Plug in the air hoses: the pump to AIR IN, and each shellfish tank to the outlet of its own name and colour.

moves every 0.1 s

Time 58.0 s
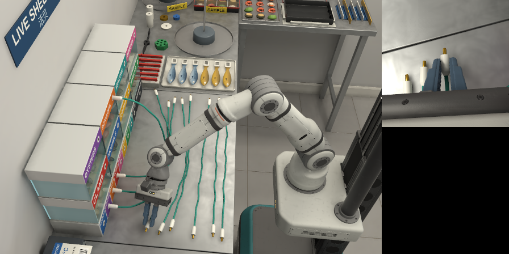C546 R466785410479577439405500532013e553692464

R494490497500519500500
R495492496500518500500
R495493497500518500500
R496493497500519500500
R496494498500519501500
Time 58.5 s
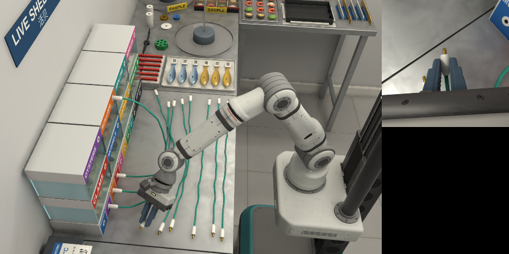C546 R463781408460577450422500563013e561688462

R496496498500518501500
R495497499500518500500
R495499499500519500500
R494500499500519500500
R493501499500517500500
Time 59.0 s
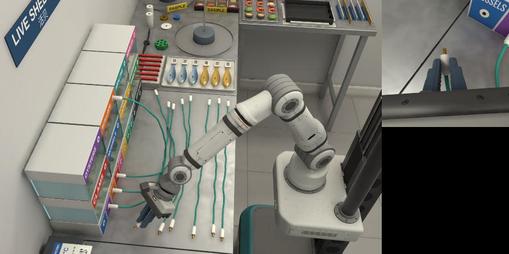C546 R460780408446577467447500585013e564686458

R492502500500516500500
R492503500499516500500
R492503500499516500500
R491504500500516500500
R489505501500517500500
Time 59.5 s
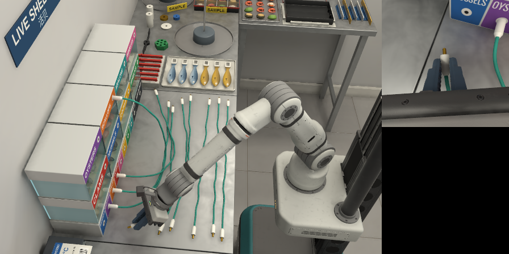C546 R455782408438577484474500597012e563689453

R487505502500519500500
R484505502500519501500
R482507502500518501500
R480508502500516501500
R481506502500513501500
